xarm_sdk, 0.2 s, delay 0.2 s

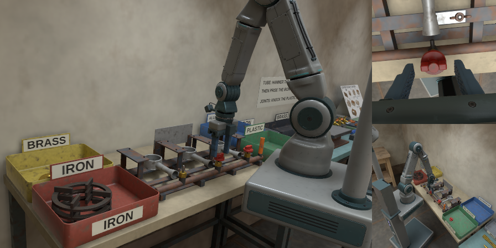R 355 -75 81, 0 -1 -100, -32 -95 1, 58. Base. Camera -29 960 470, 44 -86 -26, -87 -48 9
arm.set_servo_cartesian([355.1, -74.5, 80.8, 179.3, -0.2, -18.4])
arm.set_gripper_position(445)
base.move(0.0, 0.0, 0.0)

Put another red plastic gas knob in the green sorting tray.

arm.set_servo_cartesian([355.6, -73.7, 66.7, 179.6, -0.3, -18.4])
